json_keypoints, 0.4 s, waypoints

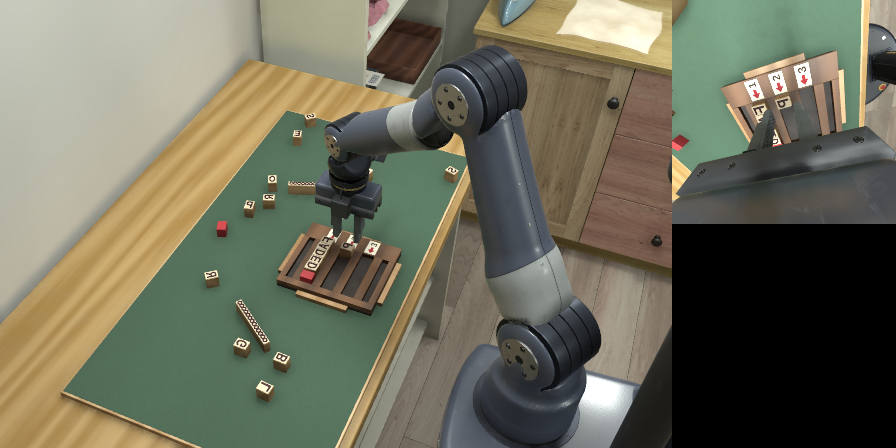R 433 -242 84, 0 0 -100, -100 7 0, 30. Base. Camera 141 713 1079, 22 -68 -70, -95 -32 1
{"arm": {"points": [432.8, -242.1, 204.3, 457.7, -244.2, 84.4, 408.2, -240.5, 84.3]}, "base": [0.0, 0.0, 0.000]}

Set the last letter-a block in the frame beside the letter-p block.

{"arm": {"points": [433.0, -240.8, 204.9, 458.0, -242.7, 84.9, 408.4, -239.1, 84.8]}, "base": [0.0, -3.7, 0.000]}
